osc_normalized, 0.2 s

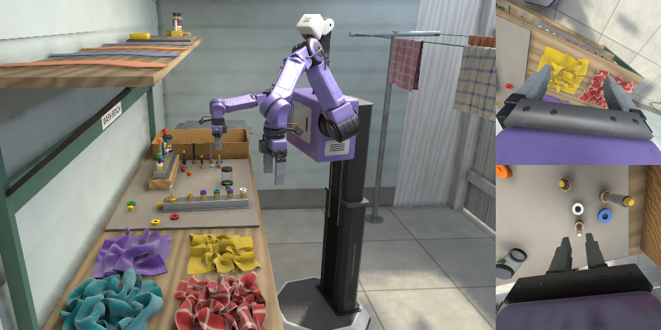R 392 -438 126, 0 0 -100, -36 -93 0, 28. L 405 426 291, 0 0 -100, 0 100 0, 94. Base. Camera 823 1552 749, -27 -90 -33, -96 28 0

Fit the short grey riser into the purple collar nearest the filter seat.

[0.005, -0.005, -0.081, 0.000, 0.000, 0.000, 0.41, 0.000, 0.000, 0.000, 0.000, 0.000, 0.000, -1.00, 0.000, 0.000, 0.000]
